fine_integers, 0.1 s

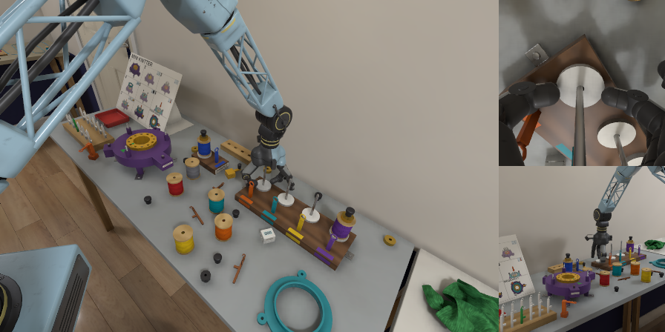R 500 -562 40, 1 -1 -100, 1 -100 2, 45, tips 0 -37 160, 30 95 176, 0 32 161, -30 96 175. Base. Camera -113 -321 645, 75 -22 -63, -22 -97 8
49968,-56156,4020,31265,172,81,4520,0,-3658,15962,3034,9504,17599,0,3192,16082,-3034,9590,17546,0,0,0

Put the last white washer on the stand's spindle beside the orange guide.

49968,-56153,4198,31267,173,79,5272,0,-4158,16662,3034,10304,17199,0,3692,16382,-3034,10390,17146,-7,-1,2
